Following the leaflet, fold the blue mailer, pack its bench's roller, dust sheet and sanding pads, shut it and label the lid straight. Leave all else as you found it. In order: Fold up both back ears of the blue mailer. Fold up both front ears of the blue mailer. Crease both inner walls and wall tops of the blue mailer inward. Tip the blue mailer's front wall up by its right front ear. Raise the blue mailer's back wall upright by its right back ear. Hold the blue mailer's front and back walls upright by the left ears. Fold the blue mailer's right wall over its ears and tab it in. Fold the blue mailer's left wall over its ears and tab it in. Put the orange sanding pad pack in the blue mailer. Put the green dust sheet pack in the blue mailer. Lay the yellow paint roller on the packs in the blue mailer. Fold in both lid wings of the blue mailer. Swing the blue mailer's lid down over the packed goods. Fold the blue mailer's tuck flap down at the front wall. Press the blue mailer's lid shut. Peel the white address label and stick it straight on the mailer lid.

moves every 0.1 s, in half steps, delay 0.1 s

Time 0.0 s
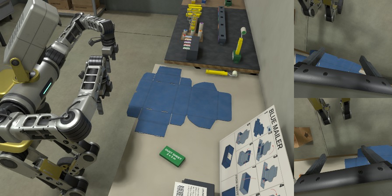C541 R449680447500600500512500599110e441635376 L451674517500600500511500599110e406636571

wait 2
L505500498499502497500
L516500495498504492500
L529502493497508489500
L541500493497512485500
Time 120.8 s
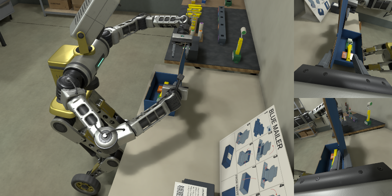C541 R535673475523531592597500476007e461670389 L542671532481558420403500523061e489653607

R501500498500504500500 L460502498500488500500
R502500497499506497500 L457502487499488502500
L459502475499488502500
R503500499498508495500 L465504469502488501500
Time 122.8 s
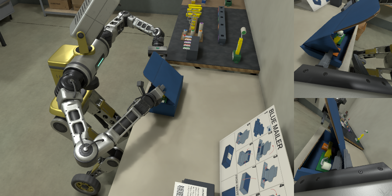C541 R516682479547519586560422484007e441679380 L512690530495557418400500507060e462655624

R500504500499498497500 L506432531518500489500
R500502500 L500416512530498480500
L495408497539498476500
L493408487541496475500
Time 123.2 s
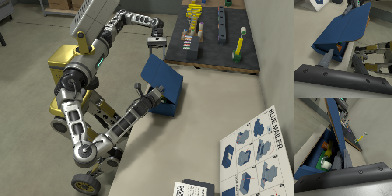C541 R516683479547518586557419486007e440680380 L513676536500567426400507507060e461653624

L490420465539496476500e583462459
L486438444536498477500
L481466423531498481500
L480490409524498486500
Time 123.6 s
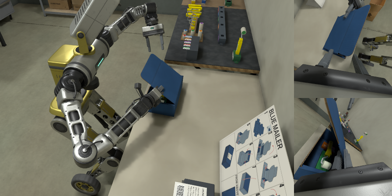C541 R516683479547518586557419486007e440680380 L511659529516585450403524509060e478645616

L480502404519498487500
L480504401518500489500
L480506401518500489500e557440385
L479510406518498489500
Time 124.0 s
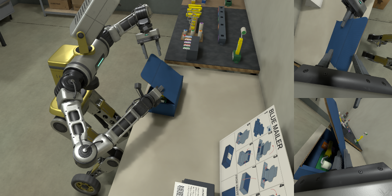C541 R516683479547518586557419486007e440680380 L506658508526590465406532513060e497634594

L484522427512498491500
L487534449507500495500
L487540474502500497500
L487542490498500495500
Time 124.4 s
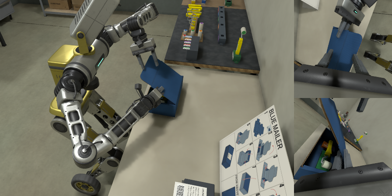C541 R516684478547519586556419486008e440680380 L502662492532592476408536516061e504625574

R499496506 L488548500496500495500
L493552501496500495500
L503554499496500495500
L511552497497500496500
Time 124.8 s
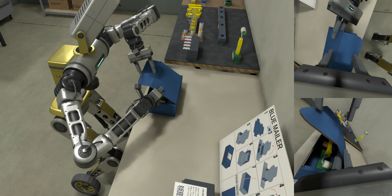C541 R516684479547519586556418487008e440680380 L500671491536590476410540515060e505628572

L521548496497498494500
L529542493497498494500
R498496503503500499500 L533534494497498494500
R496496503504500497500 L536532493e504516505
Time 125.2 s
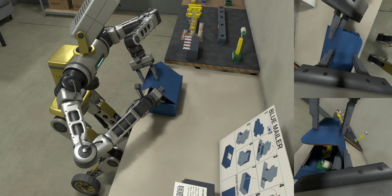C541 R516684479547519586556418487008e440680380 L504680490540588474411544514061e507633572

R493498505503500495500 L533528494498500499500
R490502506501500489500 L528524495500500500500
R490508506499498486500 L520520497502502505500
R490510506497498485500 L510518499501502510500
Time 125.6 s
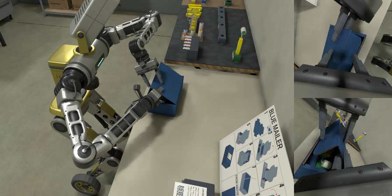C541 R515685479549517585551415487008e439680379 L510686489542587474412546513061e508635572

R490512506497498485500 L504516500501502514500
R488512505497498485500 L495514502503502515500
R490510506499498490500 L475504504504502514500
R493506505501498494500 L456492505503502511500
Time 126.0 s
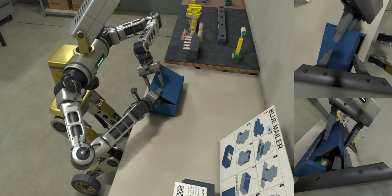C541 R514688479551514585541409490007e437683380 L510689488533591475408537516062e509638572

L465494505
R503502499501500498500
R503500499
hold
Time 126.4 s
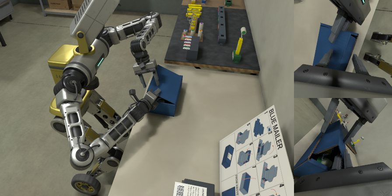C541 R513689480550512586538408491007e436685381 L504688489529593476407533517061e509637571

R500500500500500500500 L499502502
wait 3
R500500500500500500517
hold
hold
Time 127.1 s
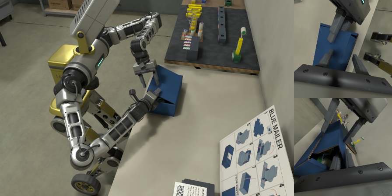C541 R513689480550513586538408492025e436685381 L504688489528593476407533517061e509637572

hold
hold
R498498492
R493496480502502501500
R483494465
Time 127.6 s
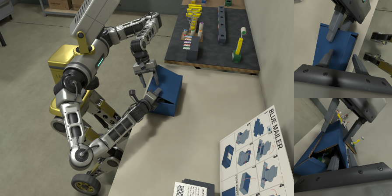C541 R512689479550512586538408491025e435685380 L504688489528593476407533517061e508637572

R474492453
R466492442
R462492437
R463492440 L503506499502500505500
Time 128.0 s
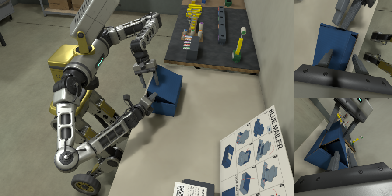C541 R506687467551512585538408491024e423684377 L504688489528593476407533517061e508637572

R467492445 L505512498502502513500
R475488451 L505518498504504518500
R481480457 L503522499504504521500
R486472464 L499522502504504521500
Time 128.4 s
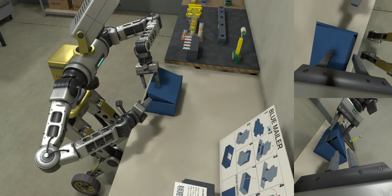C541 R499684456551512585538408491024e409678374 L504690489519596478405523520060e509639572

R491470472 L496522503506504522500
R495478484 L496520503506502522500
L497518501505502519500
L497516501504502514500
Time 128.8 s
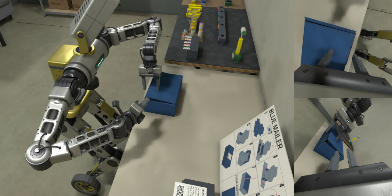C541 R497679450551512585538408491024e404670372 L503694490503598481403507523060e510643572

L497514501501502510500
L497512501501502507500
L499510502
hold
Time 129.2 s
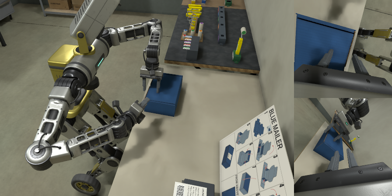C541 R497679450551512585538408491024e404670373 L503697490496598483403500524061e510646571

hold
L500484500
L501458503
L508438518504500497500
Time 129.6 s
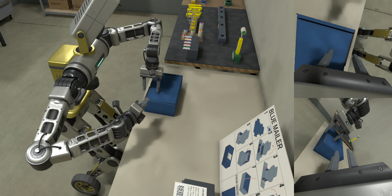C541 R497679450551512585538408490024e404670373 L503695490496598483403500524060e510646571

L516432541508500498500
L522444563510500499500
L527460579513500498500
L529468587514500496500e474482554
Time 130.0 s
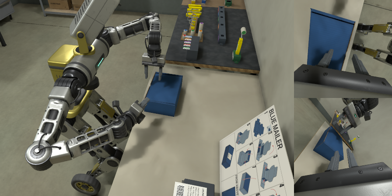C541 R497679450551512585538408490024e404670373 L507682501497599489403500524060e508639577

L530472586514500496500e473486552
L524478571513500498500e478490540
L519482552510500499500
L512490532
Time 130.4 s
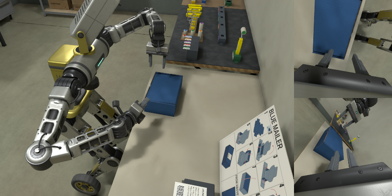C541 R497679450551512585538408490024e404671373 L513676518499600498403500524060e502636588

L506496515503500499500
hold
L500500500
L500500500
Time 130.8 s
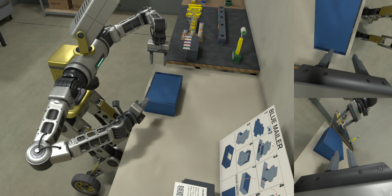C541 R497679450551512585538408490024e404670373 L514675521500600500403500524060e501636590

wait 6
R506500469498504503540
R513500436496510507540
R516498422493512508540e479462497
R519498417493512508500e480494503
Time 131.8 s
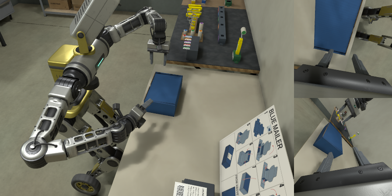C541 R499679441554516583541409491064e402665372 L514675521500600500403500524060e501636590

R520498408494514510500e481510505
R523496398493516512500e486508504
R523496394491516511500e496494500
R524498392491516511500
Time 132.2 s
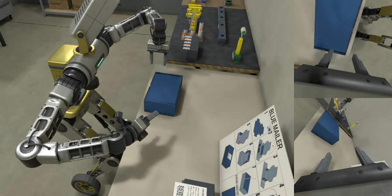C541 R504678420561525575547412491075e399665373 L514675521500600500403500524060e501636590

R524498392491516511500
R523496389491516511500
R522496391491518511500
R524498392491518511500
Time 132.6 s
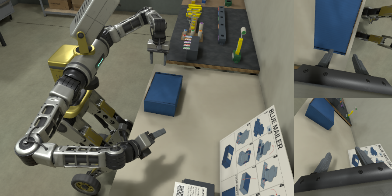C541 R509678395567535565554416490075e400660372 L514675521500600500403500524060e501636590

R524498392493516512500
R523498389492516514500
R521500388490518513500
R523498389491518511500
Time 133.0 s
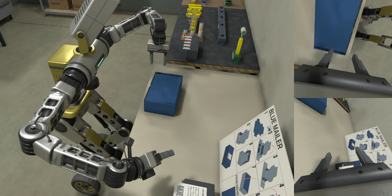C541 R514677371571545554560421488075e408644371 L514675521500600500403500524060e501636590

R521508397491516511500
R516528410492514509500
R508546436494510506500
R501556469498506503500
